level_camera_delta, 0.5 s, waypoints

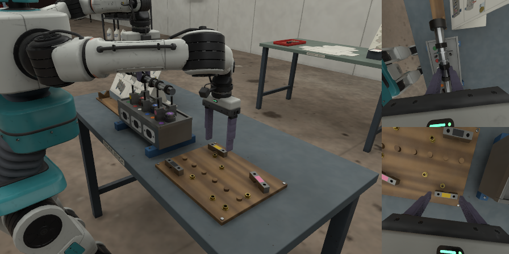R 100 459 852, 0 100 -1, -62 1 78, 90. L -175 292 1046, -1 100 1, 80 0 60, 24. Base. Camera 504, 0 43 90, 100 -1 0

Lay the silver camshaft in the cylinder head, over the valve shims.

R499499500 L502530496499500499476
